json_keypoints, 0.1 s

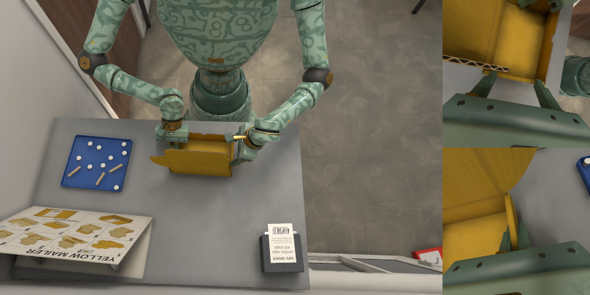R 477 -134 24, 64 -1 -77, -1 -100 0, 9. L 462 82 79, -1 -42 -91, -100 1 1, 79. Base. Camera 833 68 1029, -37 -3 -93, -6 100 -1
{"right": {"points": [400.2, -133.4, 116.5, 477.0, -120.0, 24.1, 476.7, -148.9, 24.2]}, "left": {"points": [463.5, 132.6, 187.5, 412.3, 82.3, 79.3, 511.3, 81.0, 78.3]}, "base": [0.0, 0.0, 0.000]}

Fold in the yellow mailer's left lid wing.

{"right": {"points": [399.4, -133.2, 110.2, 477.2, -124.4, 18.7, 477.0, -144.4, 18.8]}, "left": {"points": [463.5, 132.7, 175.1, 412.4, 82.1, 67.0, 511.4, 81.1, 66.0]}}
